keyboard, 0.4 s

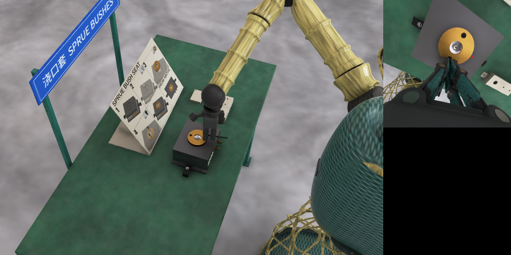R 102 1348 1038, -1 100 0, 12 0 99, 4. Camera 1477, 2 78 62, 100 -2 0

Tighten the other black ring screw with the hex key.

> a7 s12 e38 x4
